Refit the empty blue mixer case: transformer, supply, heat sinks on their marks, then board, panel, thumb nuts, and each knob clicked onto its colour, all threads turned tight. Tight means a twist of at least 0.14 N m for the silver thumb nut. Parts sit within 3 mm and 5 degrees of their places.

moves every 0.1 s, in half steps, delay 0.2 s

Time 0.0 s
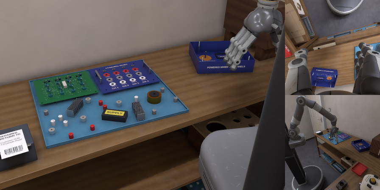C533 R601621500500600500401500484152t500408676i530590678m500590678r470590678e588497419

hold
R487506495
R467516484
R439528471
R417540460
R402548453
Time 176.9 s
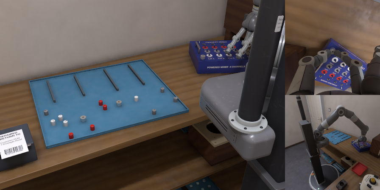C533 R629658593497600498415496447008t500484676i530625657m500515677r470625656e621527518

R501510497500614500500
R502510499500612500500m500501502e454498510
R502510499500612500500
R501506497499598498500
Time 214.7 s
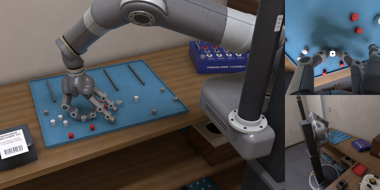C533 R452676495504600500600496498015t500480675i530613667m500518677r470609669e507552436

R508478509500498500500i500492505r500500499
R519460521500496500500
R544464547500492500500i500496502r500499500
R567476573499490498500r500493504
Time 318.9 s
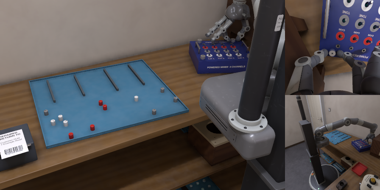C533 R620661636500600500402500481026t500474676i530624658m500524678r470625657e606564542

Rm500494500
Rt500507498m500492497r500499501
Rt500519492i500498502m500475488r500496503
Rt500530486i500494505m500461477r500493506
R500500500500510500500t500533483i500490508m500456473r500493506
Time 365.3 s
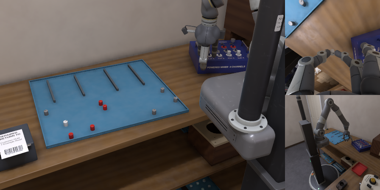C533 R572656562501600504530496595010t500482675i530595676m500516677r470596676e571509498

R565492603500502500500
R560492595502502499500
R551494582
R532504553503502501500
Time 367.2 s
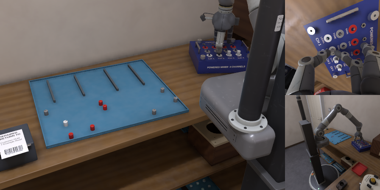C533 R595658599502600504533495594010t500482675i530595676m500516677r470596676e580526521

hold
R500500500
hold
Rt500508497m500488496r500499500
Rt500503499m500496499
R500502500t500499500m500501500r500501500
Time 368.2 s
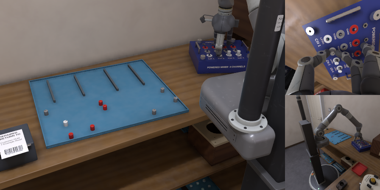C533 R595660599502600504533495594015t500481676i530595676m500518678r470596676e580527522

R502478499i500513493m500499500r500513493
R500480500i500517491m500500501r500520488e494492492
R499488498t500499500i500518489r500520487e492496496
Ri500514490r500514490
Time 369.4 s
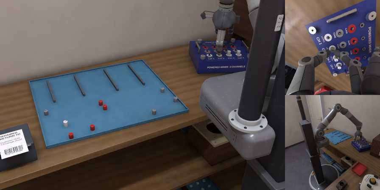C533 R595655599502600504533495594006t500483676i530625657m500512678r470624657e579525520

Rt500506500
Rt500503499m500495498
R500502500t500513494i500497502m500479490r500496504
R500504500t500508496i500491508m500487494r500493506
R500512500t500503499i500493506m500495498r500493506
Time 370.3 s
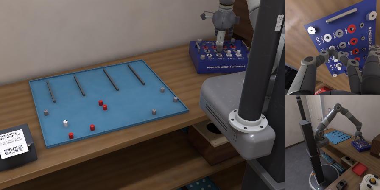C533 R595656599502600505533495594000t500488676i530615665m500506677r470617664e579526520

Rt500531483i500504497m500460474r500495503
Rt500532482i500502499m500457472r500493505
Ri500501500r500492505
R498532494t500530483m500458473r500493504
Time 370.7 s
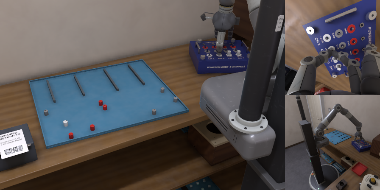C533 R595657599502600506533494594000t500489675i530609669m500505675r470610668e579526521

R498516494t500522489i500503498m500468483r500501499
R497496495t500506497i500509493m500491496r500514490
R490476490t500487501m500515502r500516489
R478462481t500486501m500517502r500516489
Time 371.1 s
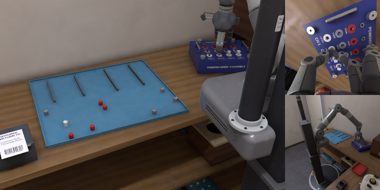C533 R595657599502600505533494594000t500490674i530610669m500506675r470603672e579526521

R448474463i500505496r500510492
R420494446i500505496r500506495
R404506434i500505496
R401506430i500505496
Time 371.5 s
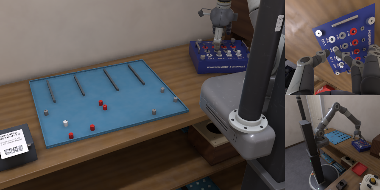C533 R589652594501600505533495594019t500478676i530616665m500521677r470622659e577521515

R400508428t500499500i500505496
R398508429i500505496
R398508429498502501500
R397508427
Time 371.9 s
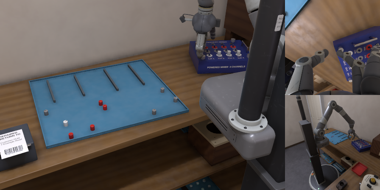C533 R568653579502600505533495594024t500475676i530621660m500523678r470625657e567515505

R398508429i500502498
R398508429
R398508429
R400508428
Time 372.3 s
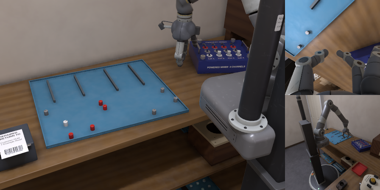C533 R545655563501600505534495594025t500475676i530623659m500523678r470625657e558513495

R400508428
R398508429
R398508429500502500500
R400508428
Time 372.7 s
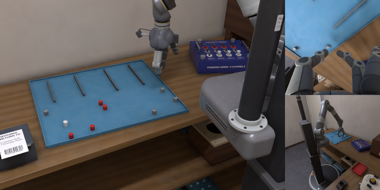C533 R522656547501600504534495594025t500475676i530623659m500523678r470625657e548513485

R398508429
R398508429e454522454
R398508429e454524454
R398508429
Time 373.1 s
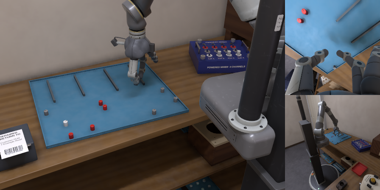C533 R499658531502600505535495594025t500475676i530623659m500523678r470625657e538516476

R398508429
R398508429
R400508428
R400508428499502503500
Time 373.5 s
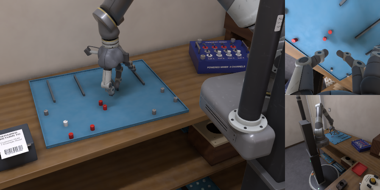C533 R476660515502600505535495594025t500475676i530623659m500523678r470625657e528522465

R399508431
R401508432
R411512437500500500500
R425516447
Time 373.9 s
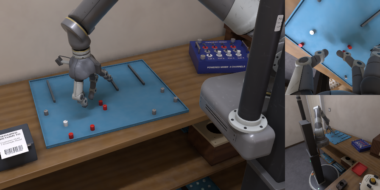C533 R453662499502600504536495593025t500475676i530623659m500523678r470625657e518531457

R454524468
R481528486
R495518496
R500506500
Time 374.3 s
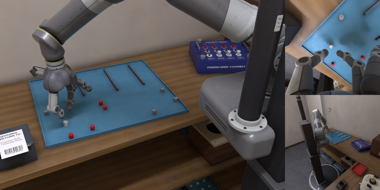C533 R437666488503600505536495593025t500475676i530623659m500523678r470625657e511542452

hold
hold
hold
R501516502
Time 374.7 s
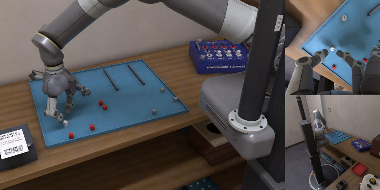C533 R436668487502600504536495593025t500475676i530623659m500523678r470625657e510543452

R501534502t500502500i500502498m500498500
R499538503t500503499i500501499m500496499r500499501
R501530504t500502500i500502498m500498500r500501500
R502516503t500503499i500502498m500495499r500499501
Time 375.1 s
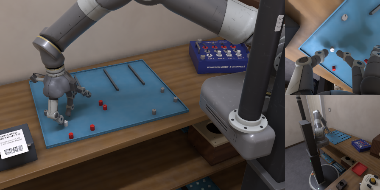C533 R436672488502600504536495593024t500475676i530623659m500523678r470625657e509545452

Rt500499500i500503497m500501500r500499500
Rt500504499i500502498m500495498r500498501
Rt500503501i500503497m500498501r500502498
hold
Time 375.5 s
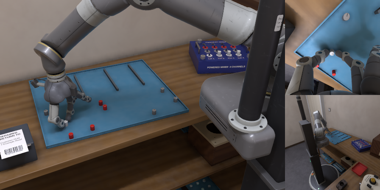C533 R436676488502600504536495593018t500477675i530621660m500519677r470622659e508548453

Rt500503501m500498502
Rt500499500m500496500
Rt500502499m500497499
Rt500506497i500502498m500491496r500502499
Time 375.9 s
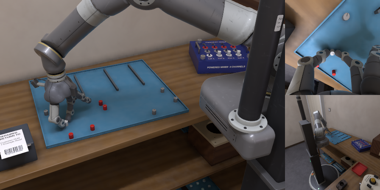C533 R436676488502600504536495593014t500480676i530621661m500517678r470621661e508548453

Rt500511496i500498502m500486494r500497502
Rt500512496i500494505m500484493r500493506
Ri500492506r500492506
Ri500492506r500492506
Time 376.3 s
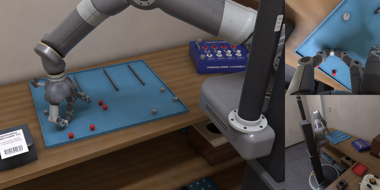C533 R436676488502600504536495593011t500481675i530619662m500515678r470620661e508548453

Ri500494504r500492505
Ri500495503m500484493r500492505
Ri500496502r500492505
R500496500i500495503r500492505
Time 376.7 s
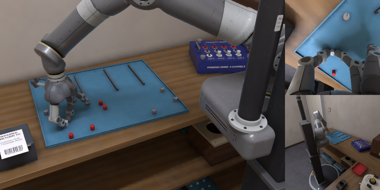C533 R436676488502600504536495593010t500482675i530611668m500515678r470611668e508548453

R503476501i500494503r500493504
R505452504i500494503r500496502
R517426515
R535412527i500495502r500498501
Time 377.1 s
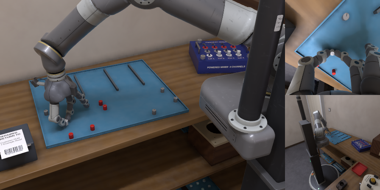C533 R437674488502600504536495593010t500482675i530604672m500515678r470601674e508546453

R561422543
R582446560500500500500i500495502r500498501
R593472572
R598490573
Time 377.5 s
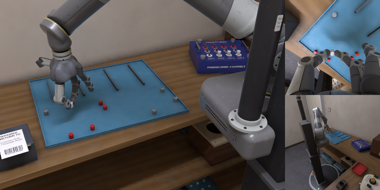C533 R444657494501600505536495593010t500482675i530598675m500515678r470598675e517533454

R601498574
R600498575
R600500575
R600500575
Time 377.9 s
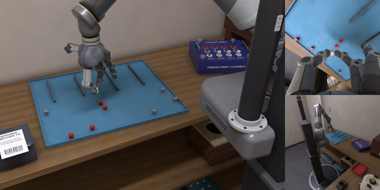C533 R466653510501600504536496593010t500482675i530595676m500515678r470597676e527522462

R600500575
R600498575e532484536
R600500575
R598500573
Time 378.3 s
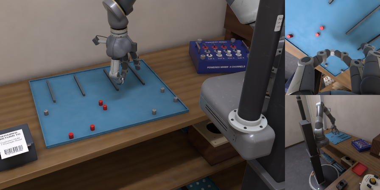C533 R488653527501600504536496593010t500482675i530595676m500515678r470597676e536516471

R600500575
R600498575
R598498573
R598500573
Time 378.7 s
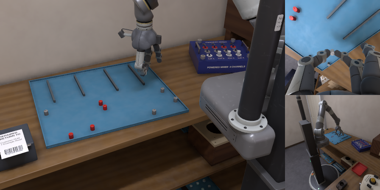C533 R511653544501600504536496593010t500482675i530595676m500515678r470597676e544514481

R600500575
R600500575500502500500
R598498573
R598498573
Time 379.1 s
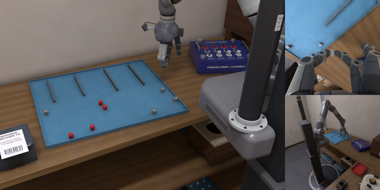C533 R533653560501600504536496593010t500482675i530595676m500515678r470597676e553513491

R598500573
R598500573
R600500575
R598500573
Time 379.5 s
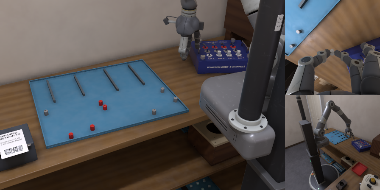C533 R555653577501600504536496593010t500482675i530595676m500515678r470597676e561516503

R589500567
R574502556
R548510535
R524516517
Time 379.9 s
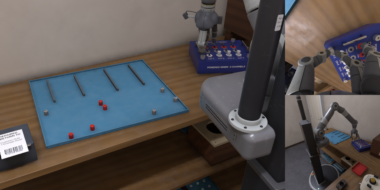C533 R577653593501600504536496593010t500482675i530595676m500515678r470597676e571521514

R507512507
R501506502
hold
hold
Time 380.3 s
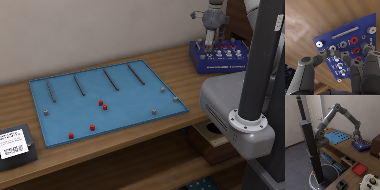C533 R584656598501600504537496593010t500482675i530595676m500515678r470597676e574525518

R500500500
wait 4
R500506500
R498514501499500498500
R499516503
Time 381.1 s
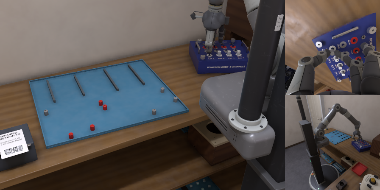C533 R584656598501600504537496593010t500482675i530595676m500515678r470597676e574525519

R498514501
R500514500
hold
hold
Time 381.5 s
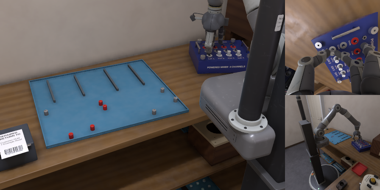C533 R584658598502600504537496593010t500482675i530595676m500515677r470597676e573526520

hold
hold
hold
R500500500t500506498m500492497
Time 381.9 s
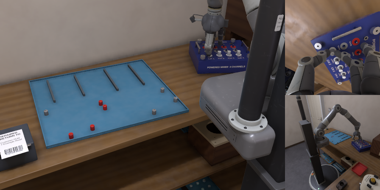C533 R584659598502600504537496593010t500482676i530595676m500515677r470597676e573527520

R500502500t500501500m500499500
R500504500t500499500m500501500
Rt500497500m500502500
R502492499t500496500m500503500
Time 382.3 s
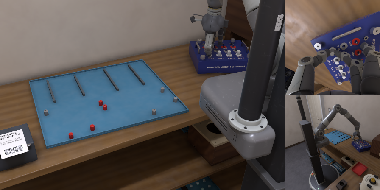C533 R584660598502600504537496593012t500481676i530595676m500516677r470597676e573527520

R502484499t500500499m500499500
R500480500t500500499i500507497m500500499r500506497
R500480500i500518490m500501500r500516491
R500486500t500499500i500520488r500520487
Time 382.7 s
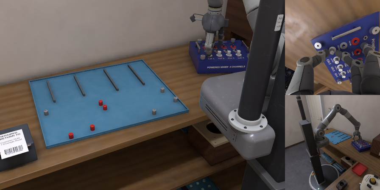C533 R584658598502600504537496593017t500478676i530595676m500518678r470597676e573526520

Ri500518488m500502501r500517488
Ri500513491r500509492
Rt500503501i500509492m500497501r500510492
Rm500496500
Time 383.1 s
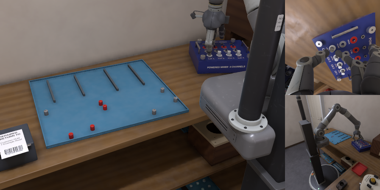C533 R584655598502600504537496593017t500478675i530615664m500519678r470615665e573525518

Rt500504500m500495500
Rt500505500i500502499m500495500
Rt500505500m500495500
Rt500505500m500495500
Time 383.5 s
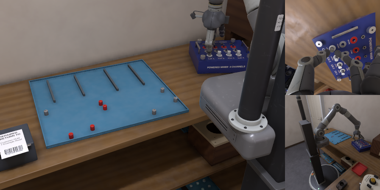C533 R584655598502600504537496593012t500481676i530624657m500516678r470622659e573525518

Rt500505500m500495500
Rt500505500m500495500
Rt500502500m500499500
R500502500t500508496i500498501m500487494r500500499
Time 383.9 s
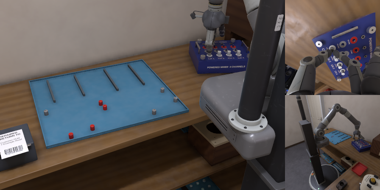C533 R584655598502600504537496593000t500486676i530625657m500510678r470623659e573525518

R500504500t500519491i500495504m500471484r500497502
R500512500t500522489i500493506m500466480r500492506
R500522500t500516493i500492506m500475487r500488509
R499530498t500509496i500492506m500485493r500488508
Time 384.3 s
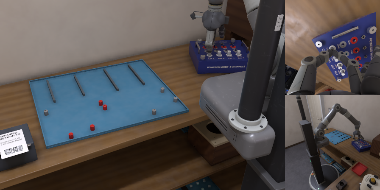C533 R584656598502600504537496593000t500490675i530621660m500507677r470617663e573525519

R498538497t500511495i500492506m500483492r500494504e490520514
R498540497t500522488i500492505m500467480r500503498
Rt500530483i500492505m500458471
Rt500530483i500492505m500457471
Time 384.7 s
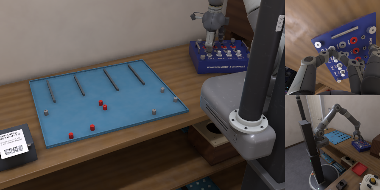C533 R584657598502600505537495593000t500489675i530612667m500506676r470602674e573526519

Ri500492505
R498534497t500529484i500493504m500458472
R498516497t500520490i500502499m500468482r500505496
R497496495t500505498i500514491m500490496r500510493
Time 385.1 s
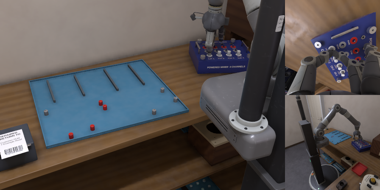C533 R584657598502600505537495593000t500490674i530602673m500506675r470606672e572527519

R490478492498498501500t500486502i500516490m500514502r500517487
R477464487500496500500t500485502i500516489m500516502
R447474468500492500500t500487501i500513490r500509493
R417494453500486500500r500505496
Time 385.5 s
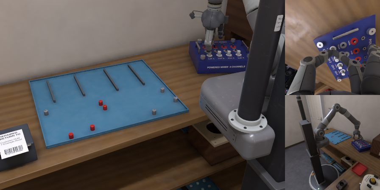C533 R582654597501600504536496593004t500485675i530614666m500512677r470616664e572525518

R401506444499484498500m500503500r500504496
R395508441499482498500
R393510440500482500500r500503497
R392510438500482500500r500505496
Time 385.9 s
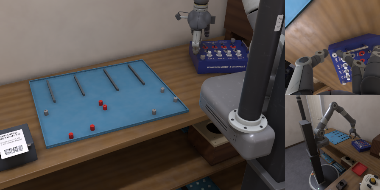C533 R564653587501600504526496597024t500475676i530623659m500523678r470622660e566520510

R393510440500482500500
R392508441498482501500r500503497
R392508441498482501500
R393510440500482500500
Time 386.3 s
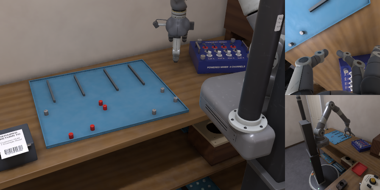C533 R539655573501600505512495599025t500475676i530623658m500523678r470625657e557517502

R392510438500482500500
R393510440498482501500
R395510441498484501500
R395510441501484502500
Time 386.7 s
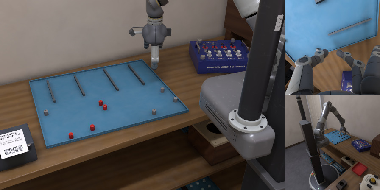C533 R515657560500600504498496600025t500475676i530623658m500523678r470625656e548518495

R392510438501482502500
R391508439500482500500
R393508440500482500500
R393508440498482501500e453528469
